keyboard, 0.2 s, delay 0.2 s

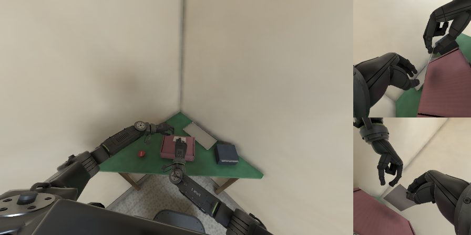R 16 611 368, 9 53 84, 6 -85 52, 0, tips 13 36 104, 20 44 105, 7 44 105, -9 35 47, -18 35 43. L -37 623 435, 48 86 16, -82 50 -28, 13, tips 13 -27 104, 20 -52 105, 5 -52 105, -8 -34 56, -18 -33 50. Base. Camera 771, 0 74 68, 100 0 0

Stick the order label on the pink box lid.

-
